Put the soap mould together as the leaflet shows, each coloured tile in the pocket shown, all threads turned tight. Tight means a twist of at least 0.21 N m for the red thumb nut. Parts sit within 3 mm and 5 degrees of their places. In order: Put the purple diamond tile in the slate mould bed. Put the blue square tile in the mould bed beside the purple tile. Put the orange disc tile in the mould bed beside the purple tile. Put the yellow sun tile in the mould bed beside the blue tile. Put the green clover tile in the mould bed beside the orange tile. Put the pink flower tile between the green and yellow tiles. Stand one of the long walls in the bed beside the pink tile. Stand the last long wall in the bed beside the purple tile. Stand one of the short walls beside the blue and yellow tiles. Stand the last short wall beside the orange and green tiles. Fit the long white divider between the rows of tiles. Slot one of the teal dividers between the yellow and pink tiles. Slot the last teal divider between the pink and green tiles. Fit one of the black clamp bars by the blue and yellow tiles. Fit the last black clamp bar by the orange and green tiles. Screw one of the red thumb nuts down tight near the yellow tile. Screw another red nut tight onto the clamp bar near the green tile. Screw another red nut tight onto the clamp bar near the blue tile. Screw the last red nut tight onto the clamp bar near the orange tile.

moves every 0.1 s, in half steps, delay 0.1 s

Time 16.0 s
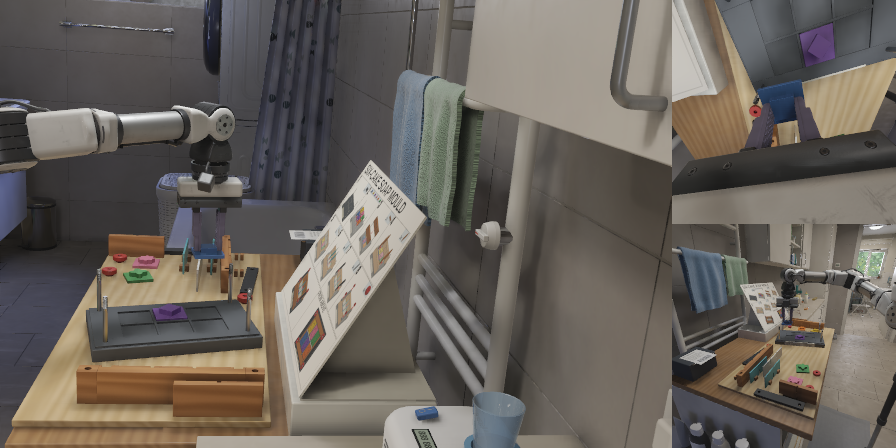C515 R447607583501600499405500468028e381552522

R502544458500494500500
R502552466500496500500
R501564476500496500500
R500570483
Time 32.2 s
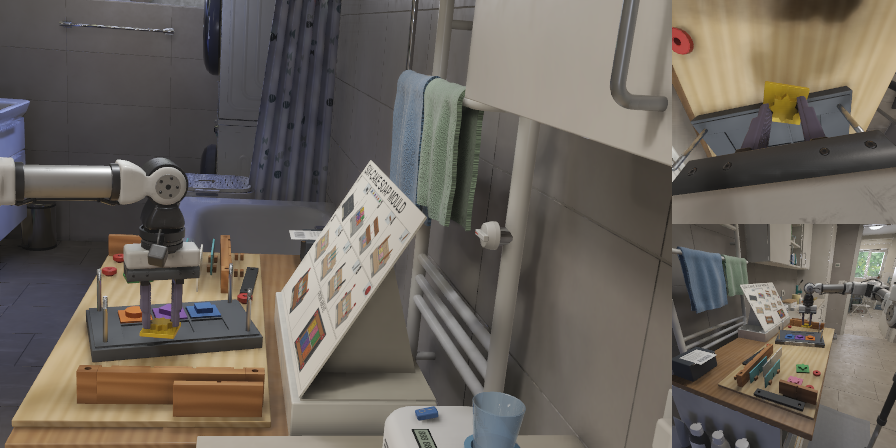C515 R438623533500600499408500461034e352564502

R527498546500480500500
R536500560501474499500
R545502577501468499500
R546510579499468499500
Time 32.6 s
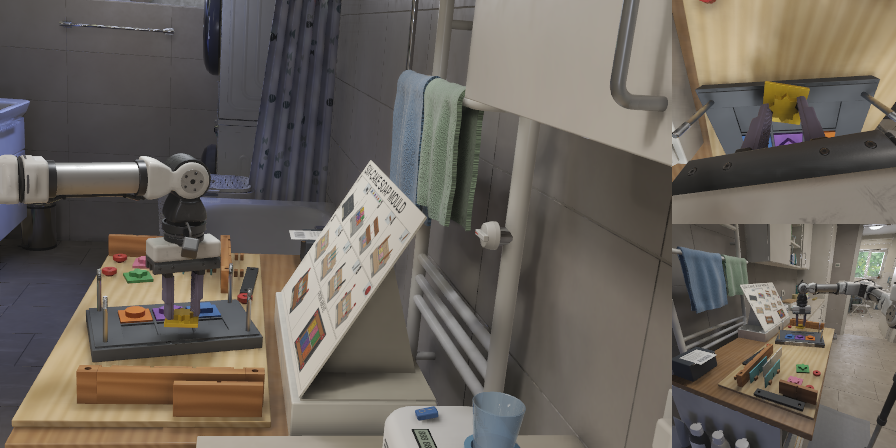C515 R445623545501600500416500446034e361564505

R540516570499472499500
R529522548500480500500
R517524528500488500500
R509516511
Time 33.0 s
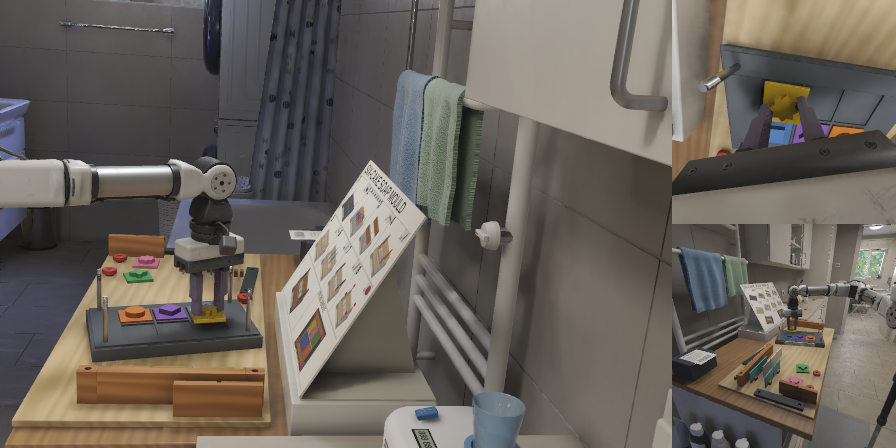C515 R453627558500600499427500432034e373566512

R501506504501498499500
hold
hold
R501504499
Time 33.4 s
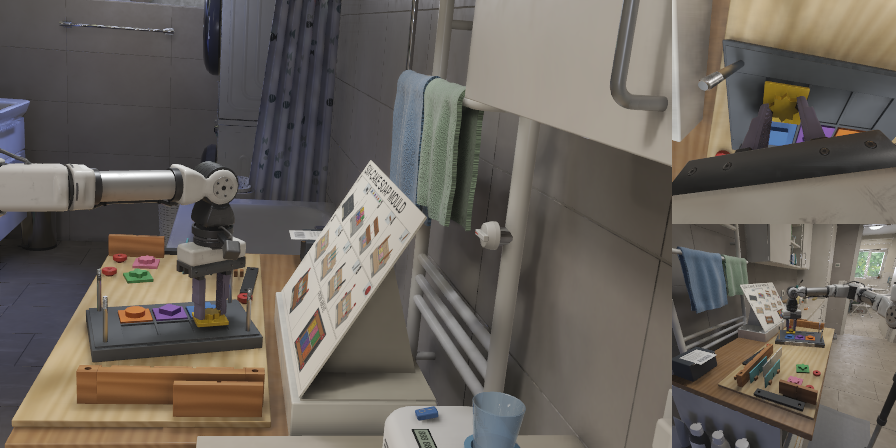C515 R453628559501600500428501431034e374567512

R500510497
R499512499500502500500
R500510500
R500508500
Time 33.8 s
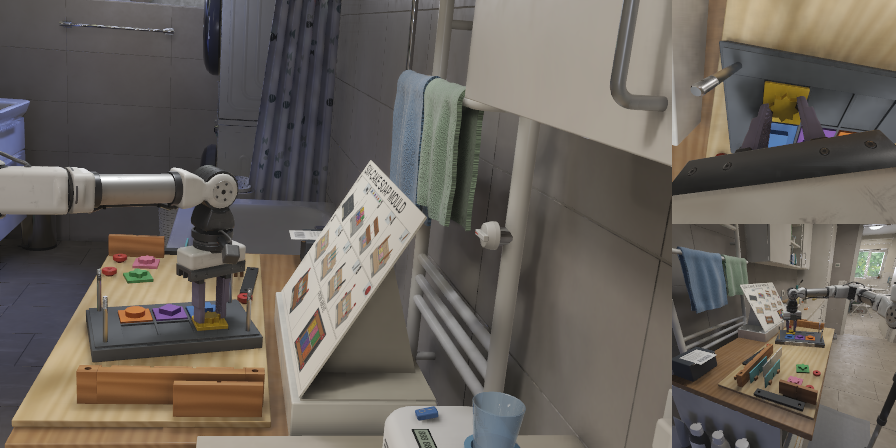C515 R453630559501600500427501431034e374568512

R500506500
R500504500
hold
hold
R500502500500500500510
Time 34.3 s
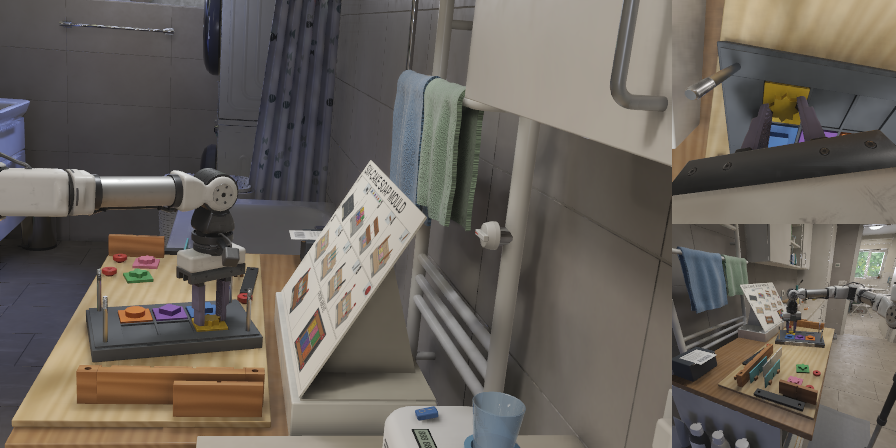C515 R453631559501600500427500431034e374568512

R500502500500500500508
hold
hold
R500490500
R500474500
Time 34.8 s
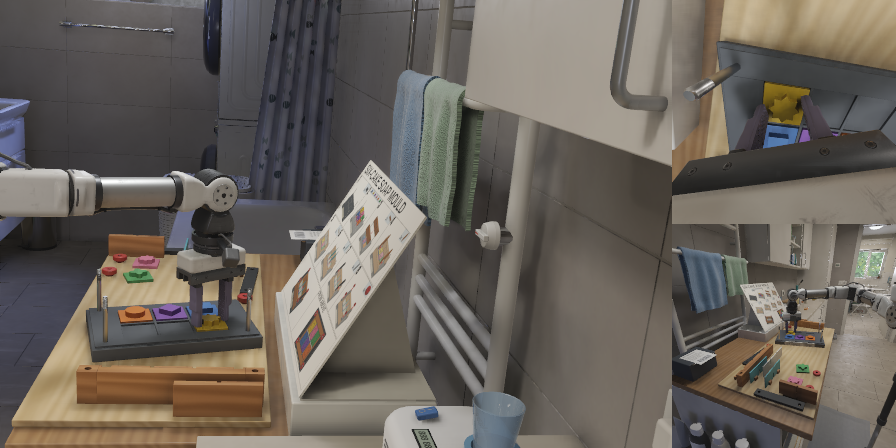C515 R453631559501600500427500431044e374569512

R494466509500504500500
R485468521500508500500
R472476540500516500500
R457482558500526500500
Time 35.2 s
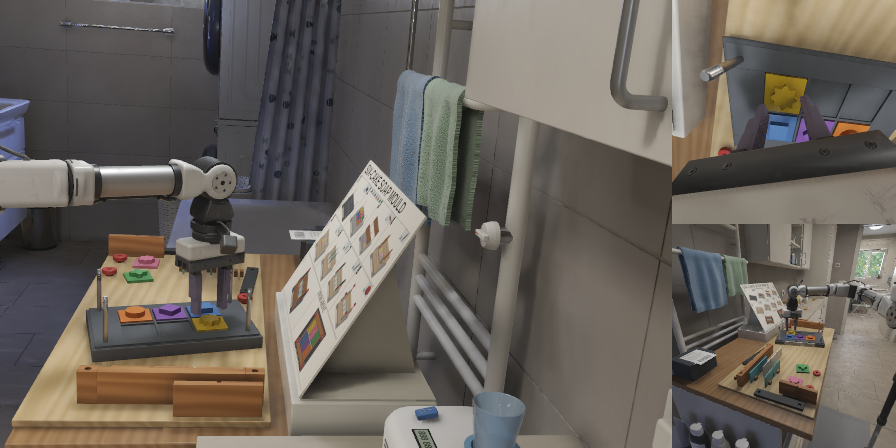C515 R452626561501600500426501433042e374565513

R446488576501534501500
R439494588501540501500
R435498596500542500500e516490513
R433502597500544500500e521490518
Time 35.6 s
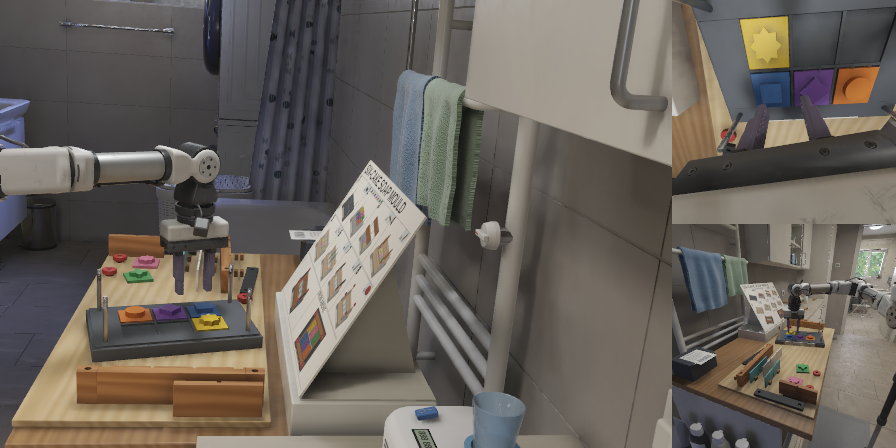C515 R442623575501600500412501452042e374562513

R432504596501544501500
R433506594501542501500
R433506594501542501500
R432508596501544501500
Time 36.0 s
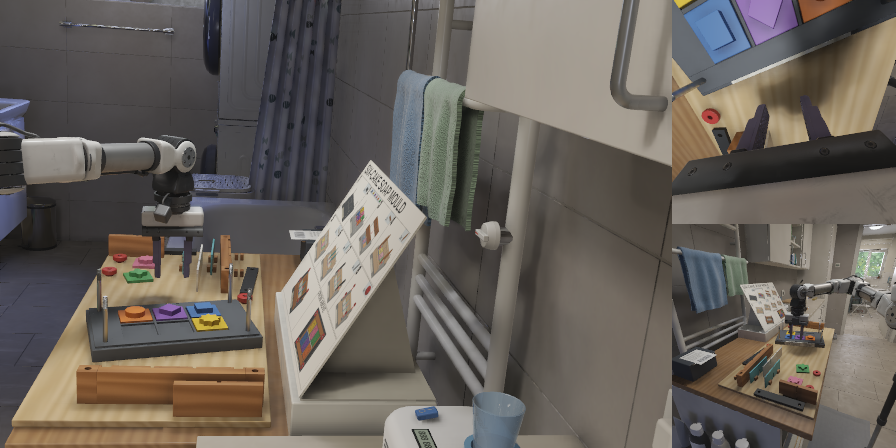C515 R428624595501600500402501481042e379559518

R432508596500544500500
R435512596500542500500
R439516588501540501500
R446520578501536501500
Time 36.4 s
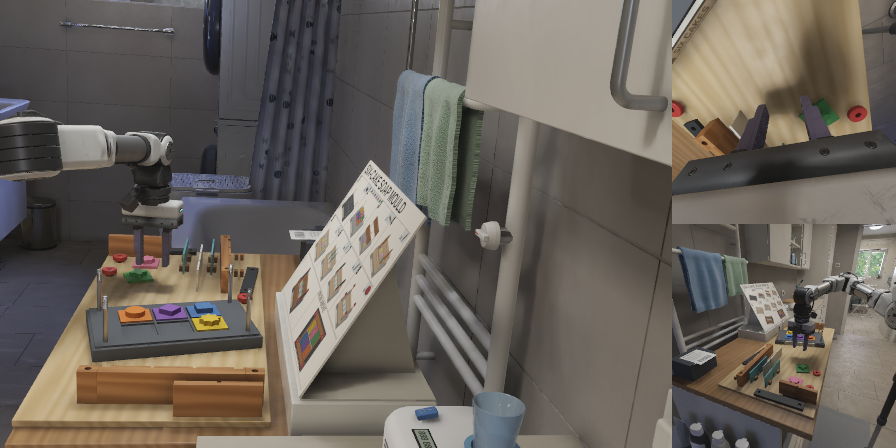C515 R414625616502600500401502511042e389554529

R457522561500528500500
R472526540500518500500
R485522521501510501500
R494512509
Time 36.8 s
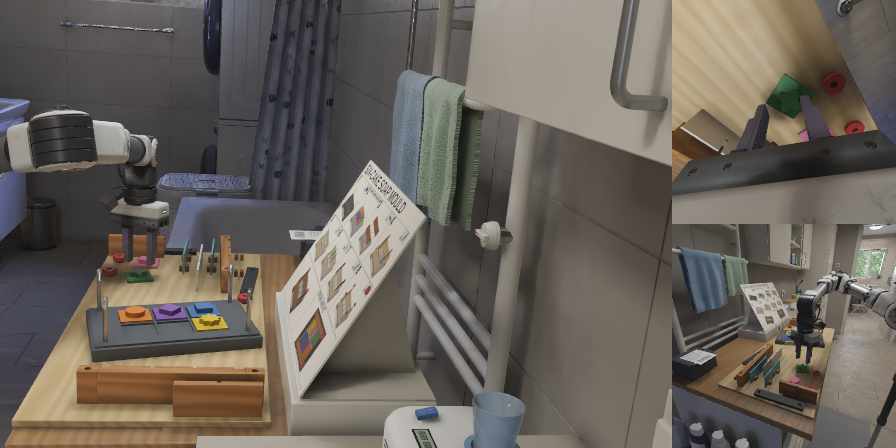C515 R404630629501600500405501531042e397553540

hold
R500500500
hold
R500506500
R500514500
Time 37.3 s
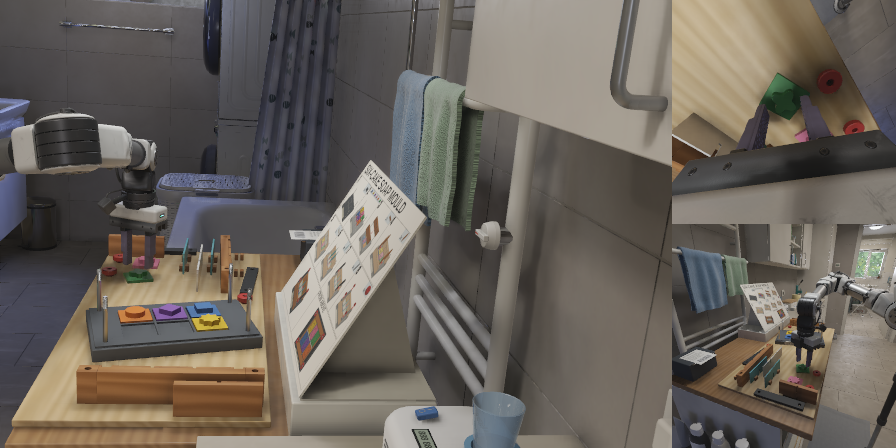C515 R404632630501600500406501533042e398554541

R500522500501500499500
R500524500
R501518501
hold
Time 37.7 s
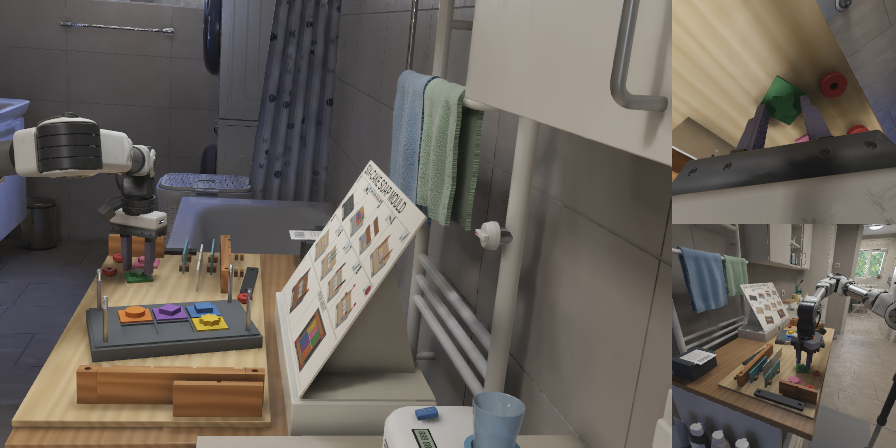C515 R404636630501600501406501533042e399556541

R500502500
hold
R500500500500500500460
R500500500500500500460
R500500500500500500460
hold
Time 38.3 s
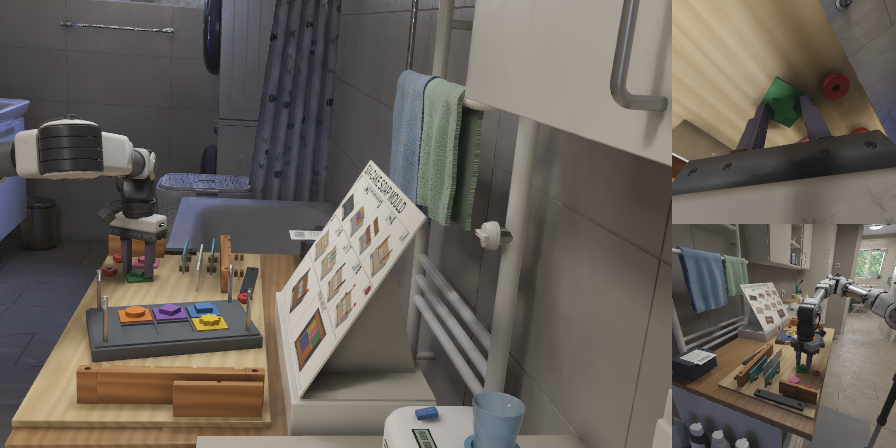C515 R404637630501600501406501533042e399557541

hold
R500500500500500500469
hold
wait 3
R500486497
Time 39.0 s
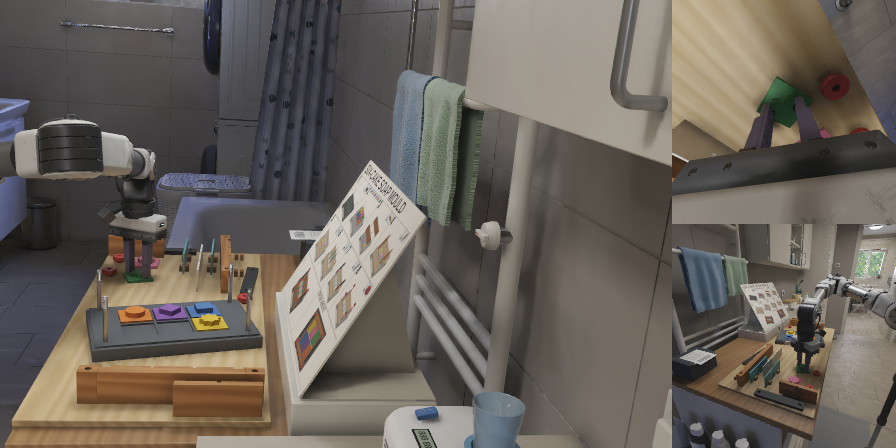C515 R404637630501600501406501533028e399557541

R503472491
R507466473500502500500
R512468453
R519472429499502501500
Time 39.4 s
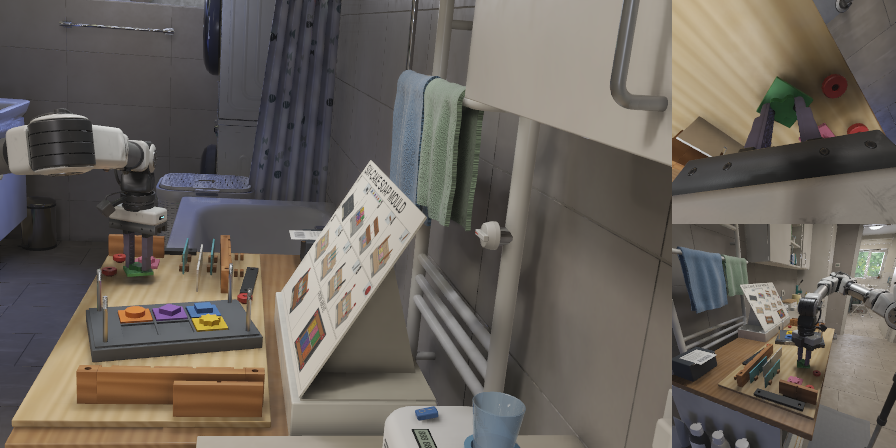C515 R405631626502600501406501534028e397554538

R524476409499502501500e435498423
R527480395e424504420
R528482391500502500500
R530484389499504499500
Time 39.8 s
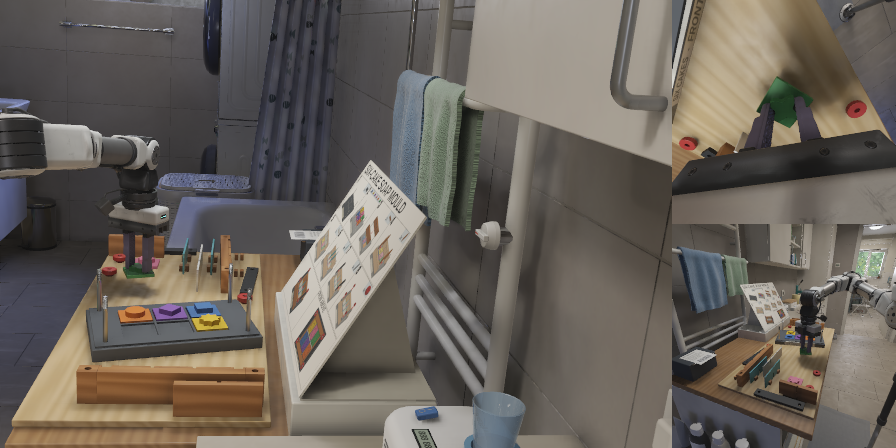C515 R410626607501600501406501535028e384554523

R530486389
R528490388499502501500
R528490388499504501500
R530492389
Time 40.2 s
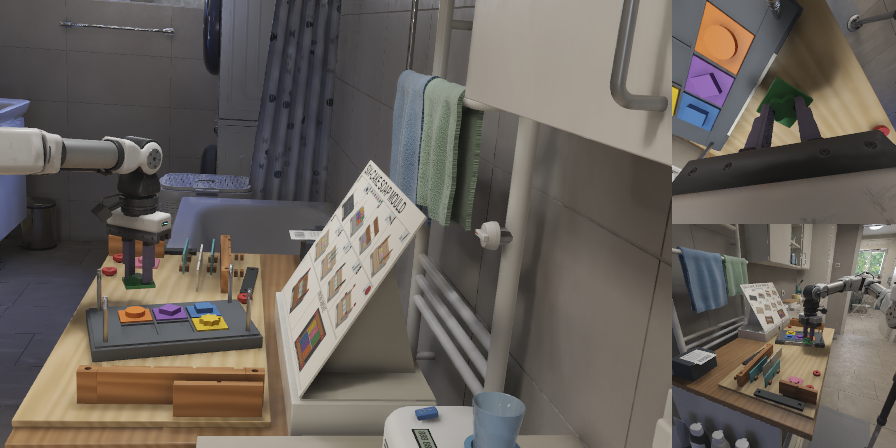C515 R416624583501600500407500537028e366554510

R530494389
R528500394500502500500
R527504401500504500500
R523510416
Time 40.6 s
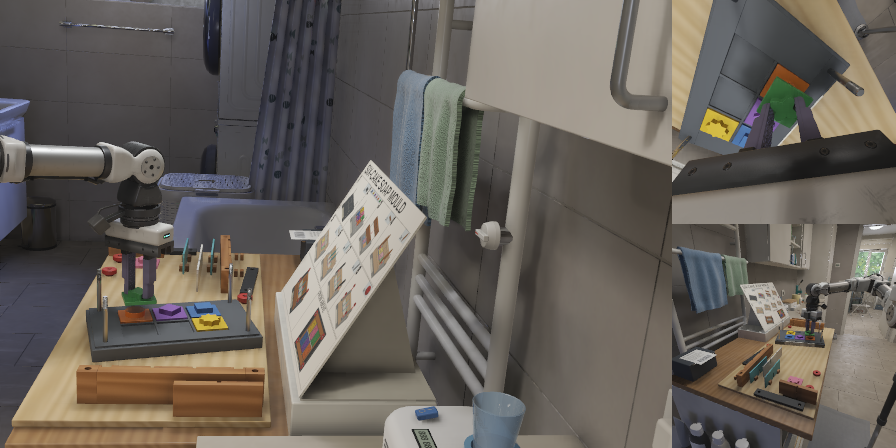C515 R422623561501600501408500539028e352557504

R518518433
R511524457
R507526476499502499500
R504518490
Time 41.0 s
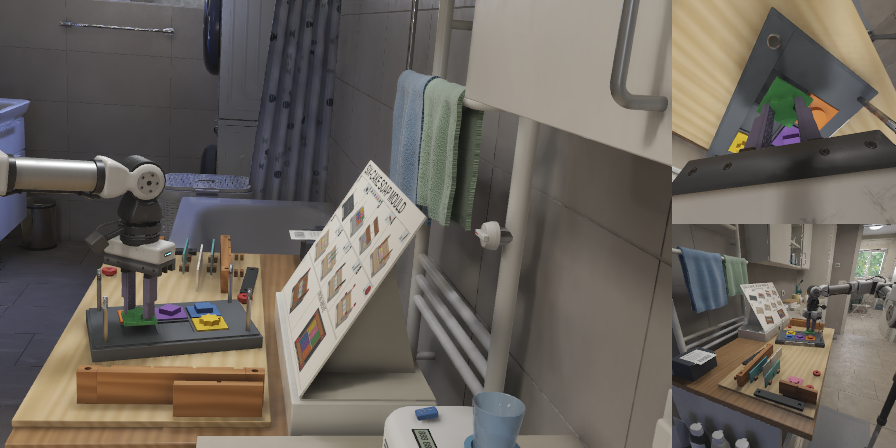C515 R425627548500600500408500540028e347560501

R501506496
hold
hold
R501504501
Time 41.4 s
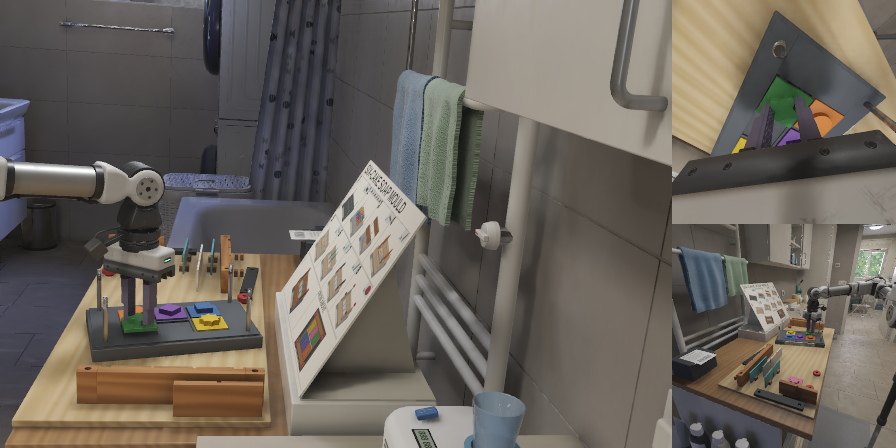C515 R425628547501600500408501540028e347561501

R501508501
R500510500
R500510500
R500510500
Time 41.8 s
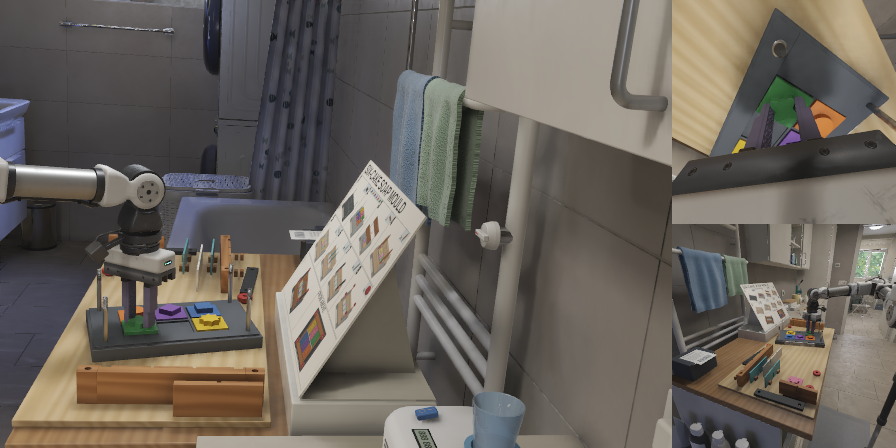C515 R425630547501600500408501540028e347561501

R500508500
hold
hold
R500500500500500500510
R500500500500500500509
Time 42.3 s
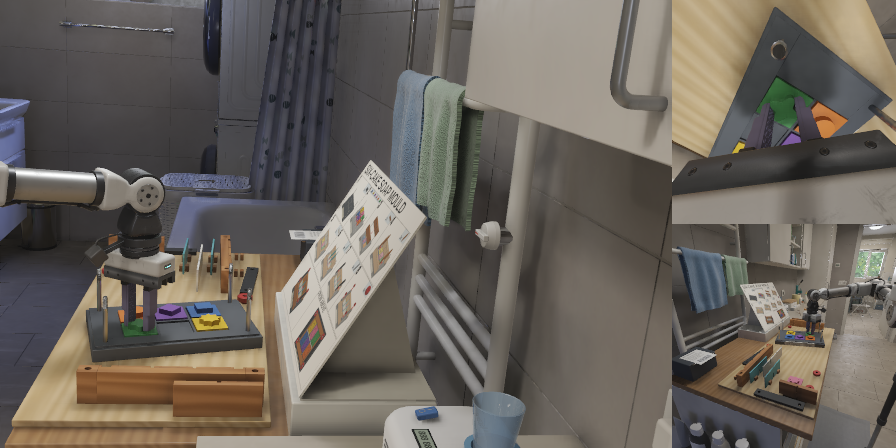C515 R425631548501600500409501540028e347562501

hold
hold
R500498500
R500484500
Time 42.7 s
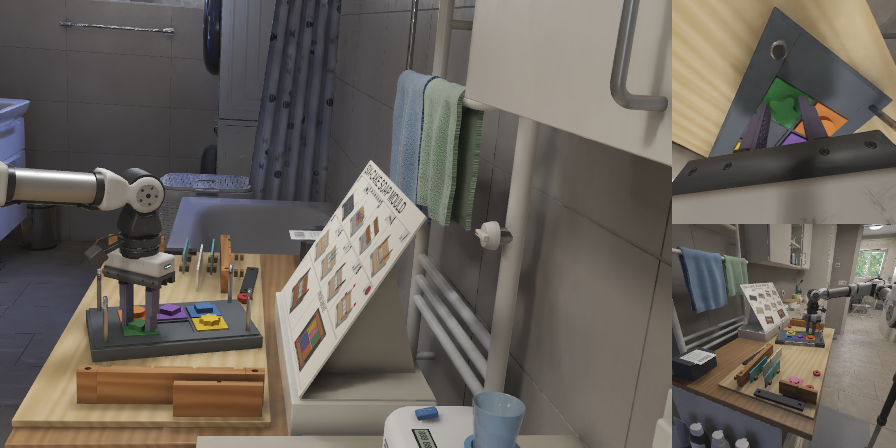C515 R425631548501600500409501540037e347562501

R499470504
R496466516500498500500
R492472534500498500511
R488478558500498500500
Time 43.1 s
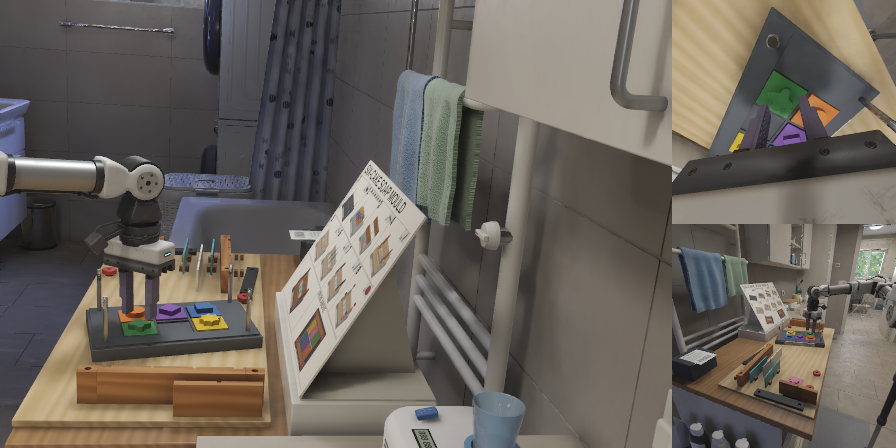C515 R425626550501600500408501540037e347559501

R483484578501496501500
R478490596
R476496605500496500500
R474500612500496500500
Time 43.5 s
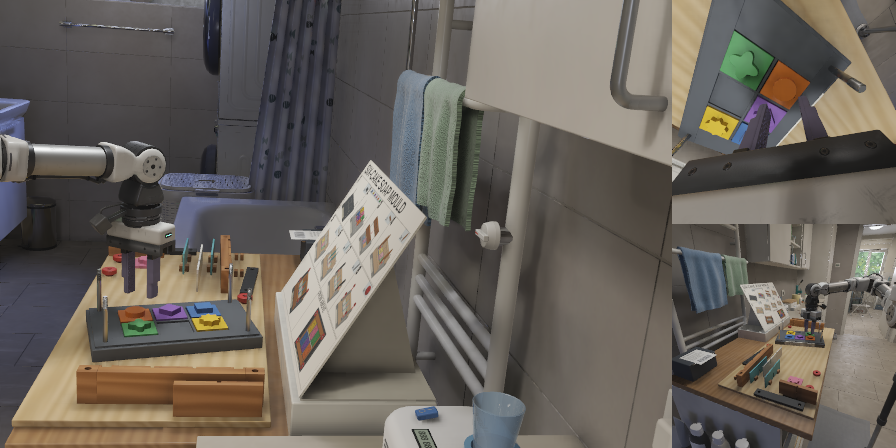C515 R421623567501600500407501538037e353556504

R474502612500496500500
R474502612500496500500
R476504611500494500500
R477504612e583498556
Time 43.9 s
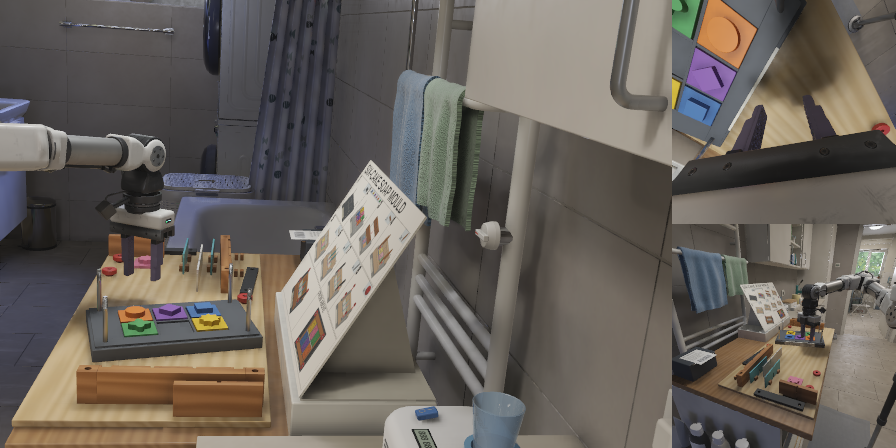C515 R416623590501600500406501535048e367553511

R476504611501496501500
R474504612501496501500
R474506612501496499500
R476506611501496499500
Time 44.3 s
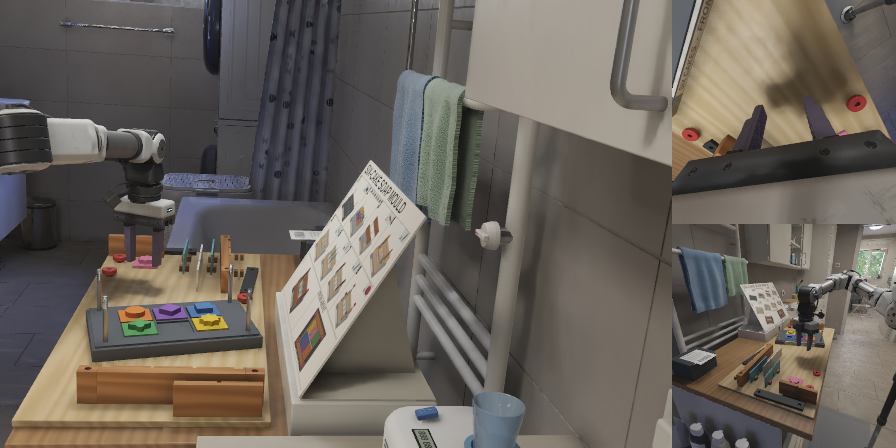C515 R411624614501600500405501532048e385552525

R476506611500496500500
R477508612500496500500
R477514609500494500500
R478518596
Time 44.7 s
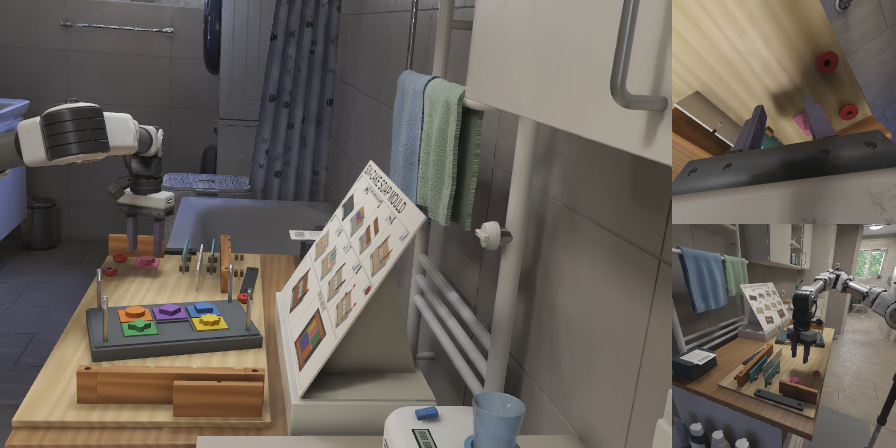C515 R406626637501600500404501529048e400551545

R483520581503496500500
R487524557
R493524535
R497516517
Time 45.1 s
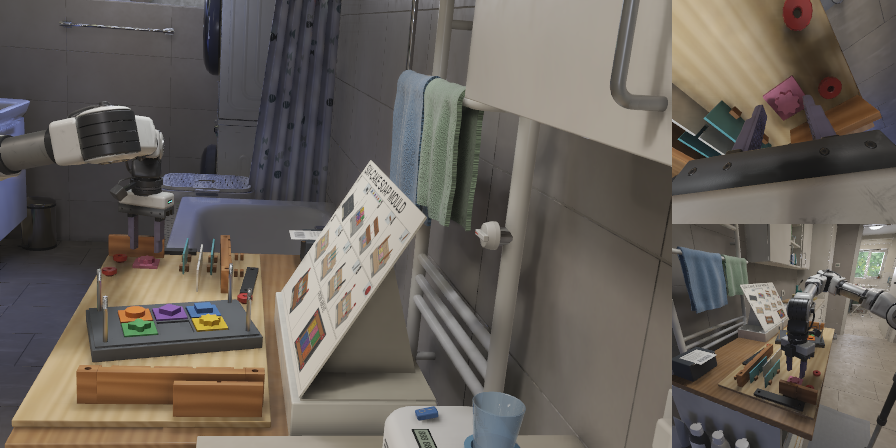C515 R402630653501600501404501527048e408553562

R499506504
hold
hold
R500510500
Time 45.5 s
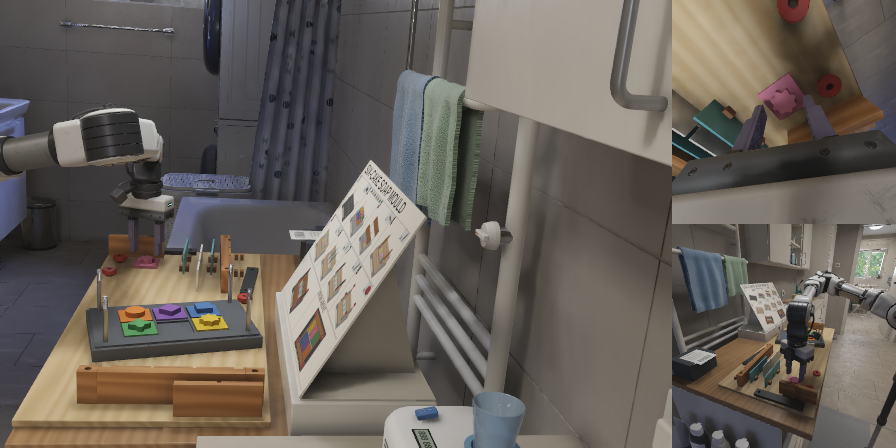C515 R402632654501600501404501527048e409554564

R500520500
R500524500
R500522500
R500514500
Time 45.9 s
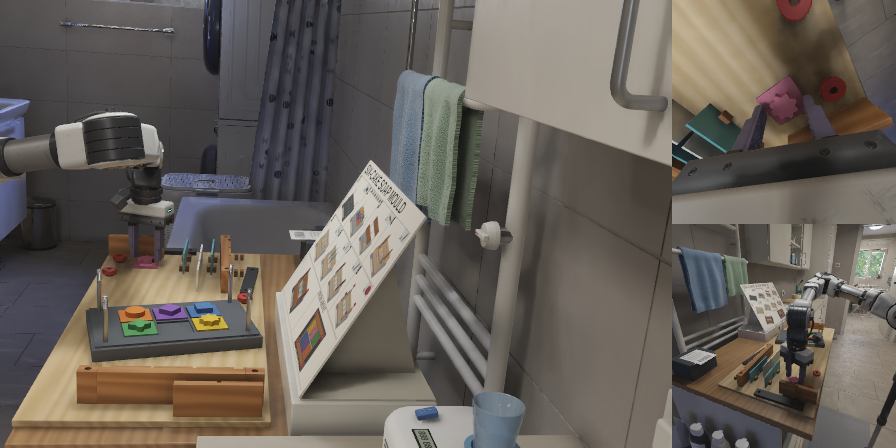C515 R402636654501600501404501527048e409556565

hold
hold
R500500500500498500460
R500500500500498500460
R500500500500500500460
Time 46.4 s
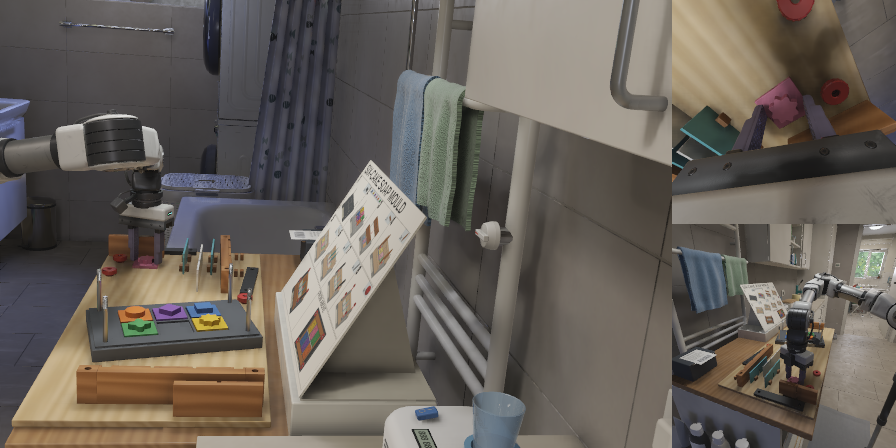C515 R402637654501600501403501526048e409557565

hold
R500500500500500500466
hold
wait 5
R501486499
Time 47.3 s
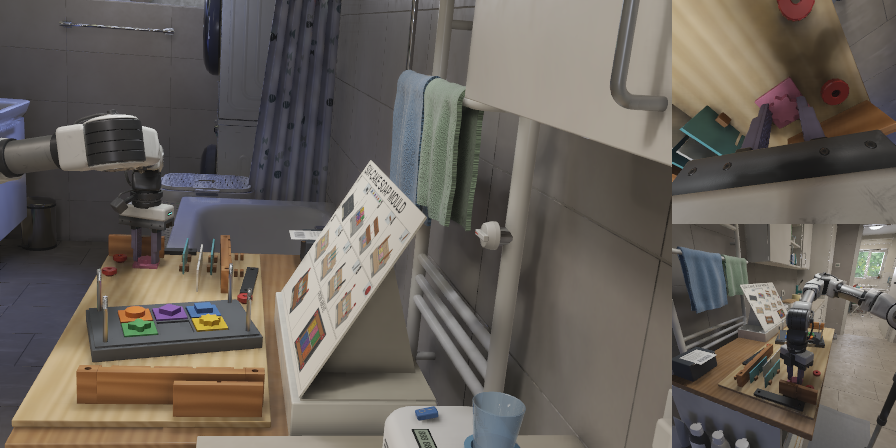C515 R402637654501600501403501526033e409557565

R503472491
R510466473499498499500
R516468455
R526472433500496500500
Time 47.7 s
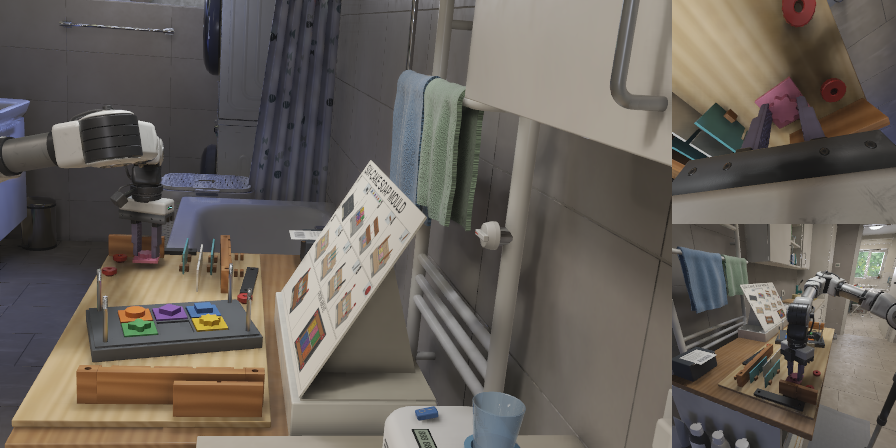C515 R403632651502600501403501526033e408554562

R533476412500494500500
R538480398499492501500
R540484393499492501500
R540486393499492501500
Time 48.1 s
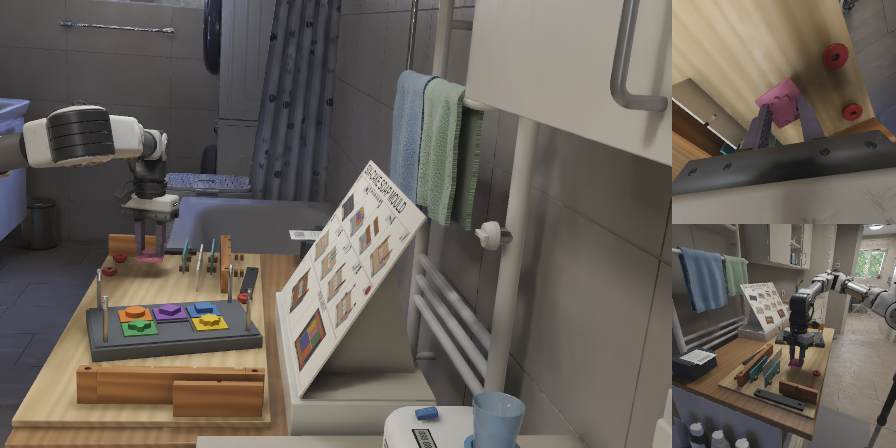C515 R409627634502600501402502522033e400552545

R538488392500492500500
R540490391500492500500
R541490392500492500500
R541490392499494501500
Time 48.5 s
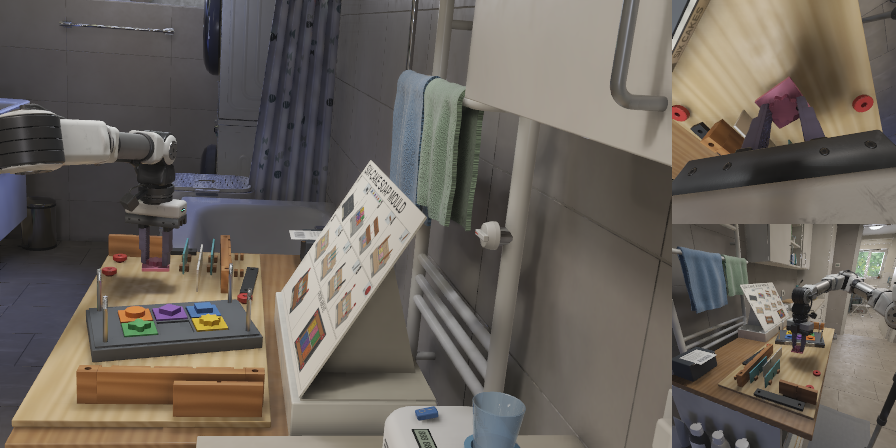C515 R418624611501600501401501516033e386553526

R540490393497494500500
R541490392499492499500
R541490392499492499500
R541494392500492500500
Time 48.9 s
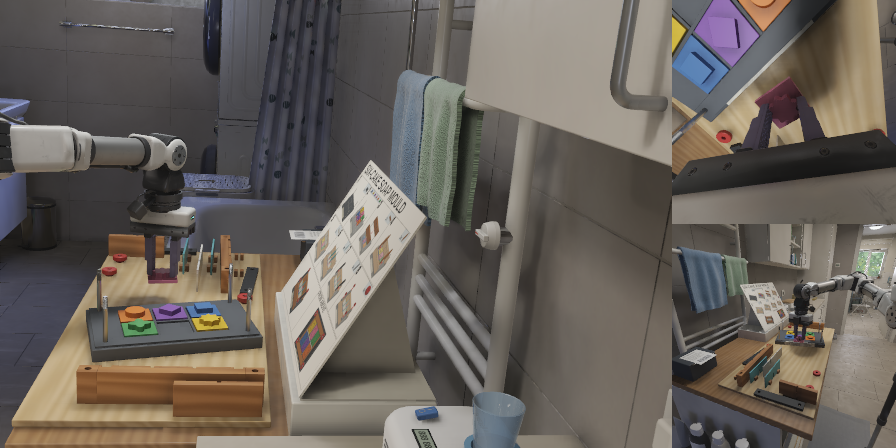C515 R426622589501600500401501511033e373554515

R540498393500492500500
R537504399500494500500
R534508411497494500500
R527516429
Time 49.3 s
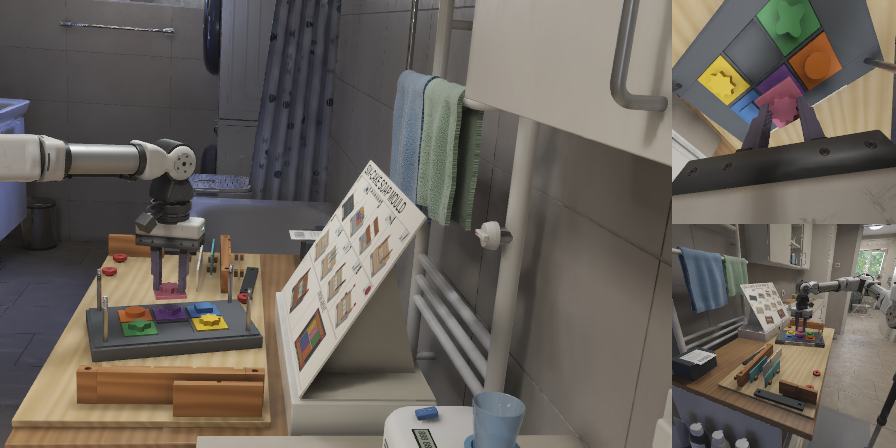C515 R434622567501600500400501505033e364557508

R522522443499496499500
R514528463
R508528480500498500500
R504518490
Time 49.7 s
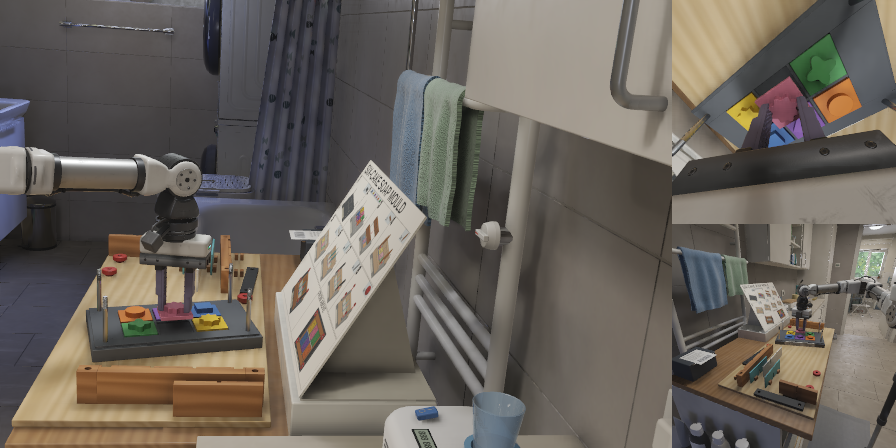C515 R439626554501600499400501502033e361560506

hold
R500500500
R499500501
hold
hold
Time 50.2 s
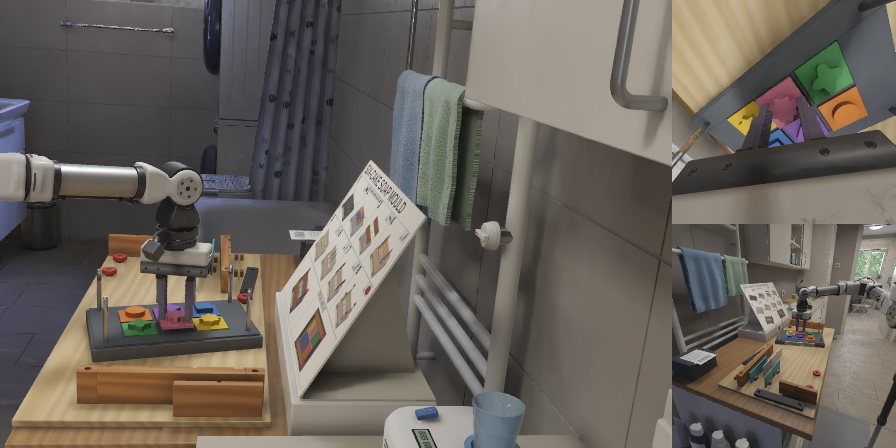C515 R439628553501600499400501502033e361562506

R500504500
R500510500503500500500
R500512500
R500510500
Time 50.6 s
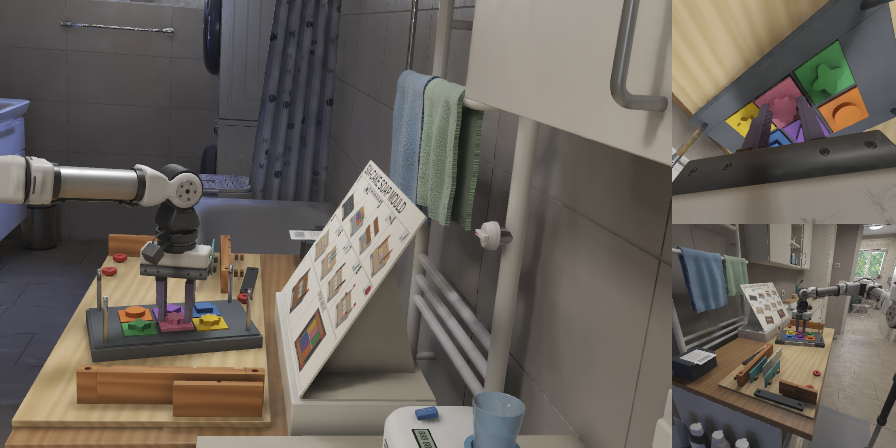C515 R439630553501600500400501502033e361562506

R500508500
R500506500
R500504500
hold
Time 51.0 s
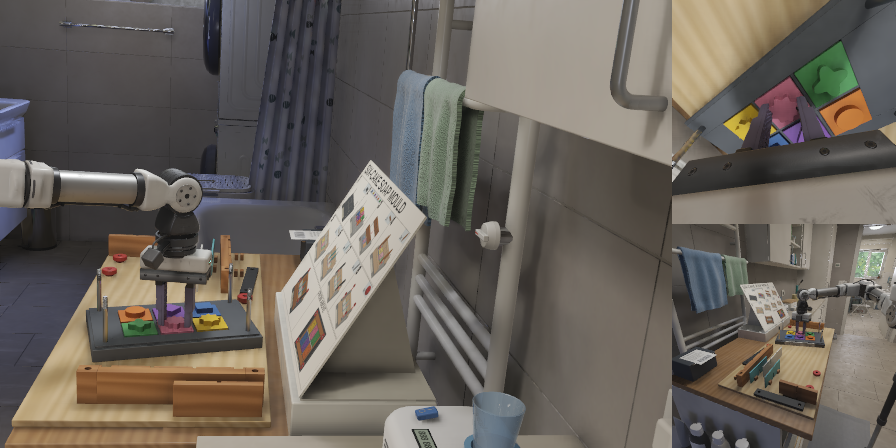C515 R439631553501600500400501502033e361563506

hold
R500502500500500500510
R500502500500500500509
hold
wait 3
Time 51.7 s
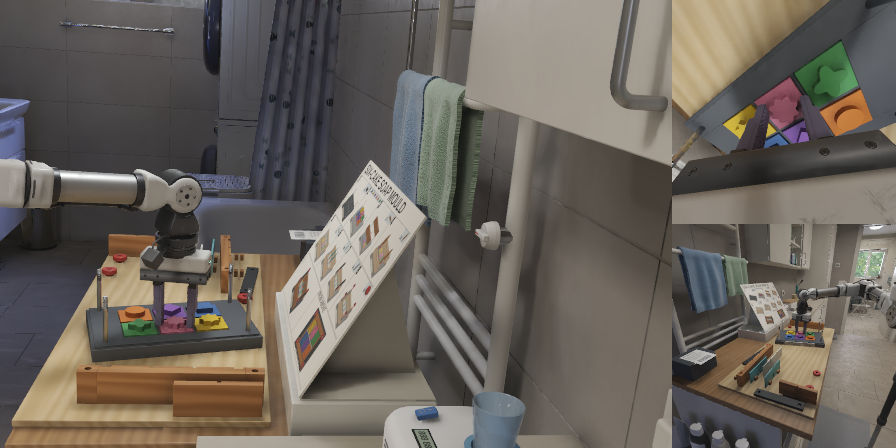C515 R439632553501600500400501502042e361564506

R500490500
R500474500
R501464490500506500500
R503462477500516500500
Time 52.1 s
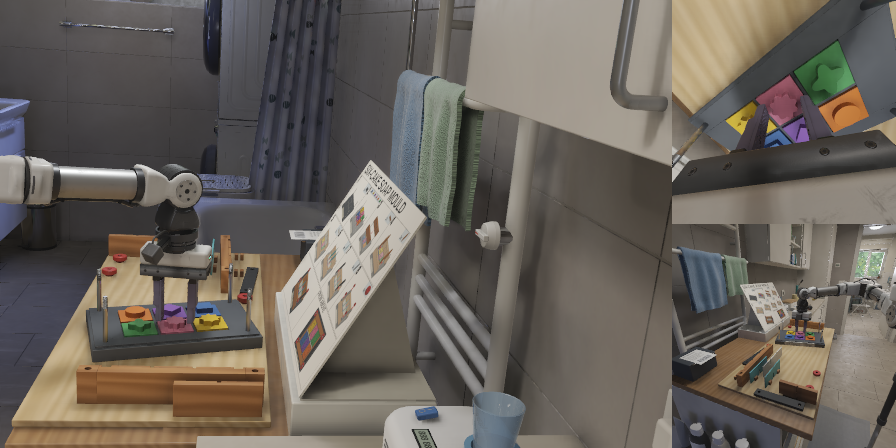C515 R439628553501600500400501502042e361562506

R507466456500534500494
R511472435500552500500
R512478416500564500500
R513484409500570500500e479494493
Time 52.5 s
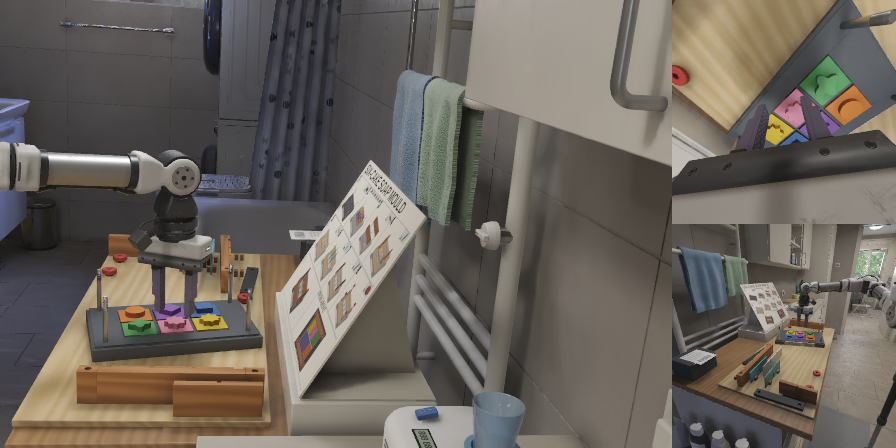C515 R441622542501600500405501530042e358559505

R512488419500562500500e486500495
R508494438499548501500
R507496450499538501500
R507496450500538500500
